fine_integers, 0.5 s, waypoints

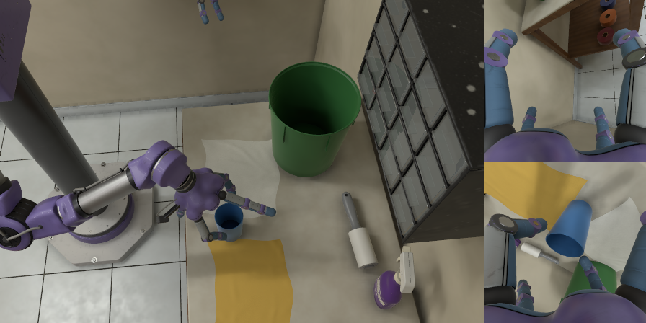R 612 -443 113, 48 -15 -87, 30 95 0, 91, tips 0 -55 179, 146 0 157, 0 55 179, -140 0 163. L 684 346 99, 42 -70 -58, -84 -54 5, 195, tips 0 110 179, 110 0 179, 0 -110 179, -110 0 179. Camera 627 -897 1214, 3 48 -87, 100 -9 -1
61227,-44304,11290,4057,25927,-1030,9128,0,-5547,17913,14571,-5,15730,-7,5541,17872,-14000,35,16278,68403,34620,9865,21464,-11386,10767,19540,0,10979,17881,10986,1,17877,1,-10986,17877,-10986,2,17877

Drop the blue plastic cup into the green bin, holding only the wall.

62910,-44639,8140,4084,25954,-1022,9160,0,-5525,17844,14579,-12,15721,-8,5579,17880,-14561,34,15711,68392,34616,9885,21450,-11386,10774,19540,0,10979,17881,10987,1,17877,1,-10987,17877,-10987,2,17877
